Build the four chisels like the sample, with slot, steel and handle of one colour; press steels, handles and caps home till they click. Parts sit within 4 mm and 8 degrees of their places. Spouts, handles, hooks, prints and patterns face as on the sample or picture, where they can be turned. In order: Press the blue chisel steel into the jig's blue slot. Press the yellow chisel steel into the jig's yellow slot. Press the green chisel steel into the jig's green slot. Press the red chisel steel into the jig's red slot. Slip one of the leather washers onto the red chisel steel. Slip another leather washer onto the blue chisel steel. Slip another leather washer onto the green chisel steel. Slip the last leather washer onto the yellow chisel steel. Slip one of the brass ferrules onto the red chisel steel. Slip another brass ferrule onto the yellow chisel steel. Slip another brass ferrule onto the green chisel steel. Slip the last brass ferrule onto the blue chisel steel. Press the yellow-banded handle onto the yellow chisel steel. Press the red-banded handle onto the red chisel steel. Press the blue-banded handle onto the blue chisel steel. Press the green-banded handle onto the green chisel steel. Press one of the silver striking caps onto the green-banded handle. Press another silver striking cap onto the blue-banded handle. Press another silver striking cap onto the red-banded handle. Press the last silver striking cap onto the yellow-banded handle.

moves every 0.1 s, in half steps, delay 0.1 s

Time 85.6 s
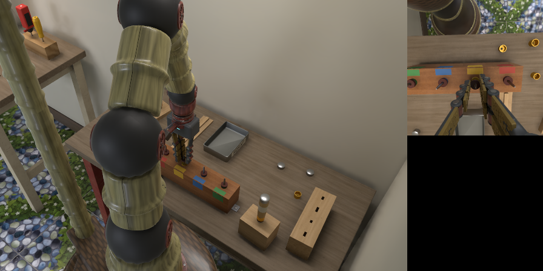C546 R488739455499600500418500557019e479582399

R499516497
hold
hold
hold
R499498497501498498512
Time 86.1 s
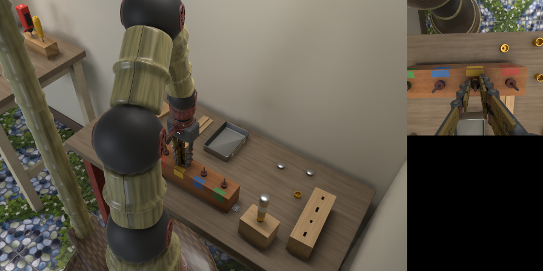C546 R488742455500600500418500557019e480583400

hold
R499498497500500500500
hold
R501496498
hold
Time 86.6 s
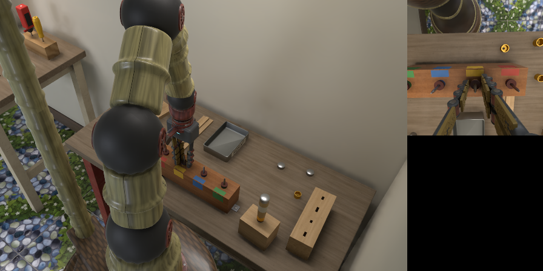C546 R488742455500600500418500557032e479583400

R499492497
R499476497
R497452496
R491424495
R482410495500502500503
